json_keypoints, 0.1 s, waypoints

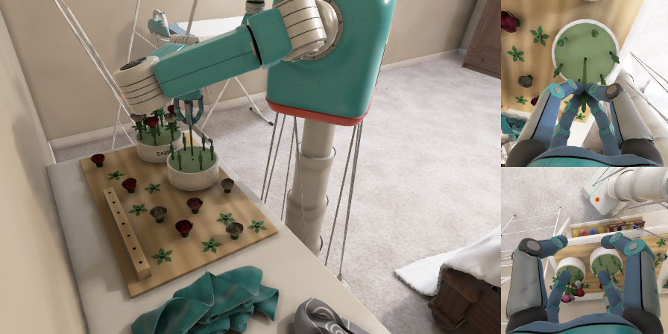R 272 -118 372, 0 -1 -100, 0 100 -1, 60, tips 0 -37 123, 36 0 123, 0 36 123, -36 0 123. L 371 140 227, -1 2 -100, 41 -91 -2, 6, tips 0 10 123, 10 0 123, 0 -10 123, -10 0 123. Base. Camera -129 948 723, 28 -77 -58, -93 -37 4
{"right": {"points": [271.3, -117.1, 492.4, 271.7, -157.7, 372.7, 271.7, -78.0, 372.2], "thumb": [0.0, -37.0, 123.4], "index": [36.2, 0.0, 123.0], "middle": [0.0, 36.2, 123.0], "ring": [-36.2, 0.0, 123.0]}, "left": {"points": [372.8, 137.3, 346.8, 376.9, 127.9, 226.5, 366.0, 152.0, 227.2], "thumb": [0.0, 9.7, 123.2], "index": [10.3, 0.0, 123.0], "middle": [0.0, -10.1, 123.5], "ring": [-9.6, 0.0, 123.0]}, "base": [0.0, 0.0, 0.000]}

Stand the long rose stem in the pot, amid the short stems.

{"right": {"points": [271.6, -118.5, 492.8, 271.5, -158.3, 372.8, 271.5, -78.5, 372.8], "thumb": [0.0, -37.0, 122.6], "index": [36.6, 0.0, 123.0], "middle": [0.0, 36.6, 123.0], "ring": [-36.6, 0.0, 123.0]}, "left": {"points": [372.1, 139.0, 332.7, 374.9, 132.5, 212.5, 366.6, 150.7, 213.0], "thumb": [0.0, -1.6, 116.8], "index": [-5.3, 0.0, 113.8], "middle": [0.0, 7.3, 113.5], "ring": [5.5, 0.0, 113.7]}, "base": [1.2, 0.0, 0.000]}
